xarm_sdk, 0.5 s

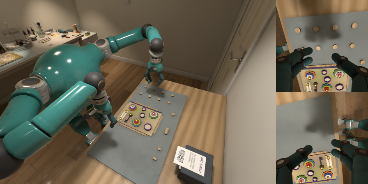R 380 -148 127, 0 -1 -100, -99 13 0, 40, tips 0 -29 146, 12 28 147, -12 28 146. L 459 223 128, -1 0 -100, 99 -13 -1, 41, tips 0 30 146, 12 -28 147, -12 -28 146. Base. Camera 690 -394 641, -36 64 -67, 88 47 -3
right.set_servo_cartesian([380.3, -148.3, 127.1, -180.0, -0.3, -97.2])
right.set_gripper_position(271)
right.move_thumb(0.0, -29.5, 145.6)
right.move_index(11.5, 28.0, 146.6)
right.move_middle(-11.5, 27.7, 146.2)
left.set_servo_cartesian([459.5, 222.5, 128.1, -179.6, -0.1, 82.7])
left.set_gripper_position(274)
left.move_thumb(0.0, 29.7, 145.7)
left.move_index(11.5, -28.0, 146.5)
left.move_middle(-11.5, -28.0, 146.4)
base.move(0.0, 0.0, 0.0)

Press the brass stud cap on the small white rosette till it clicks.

finish()
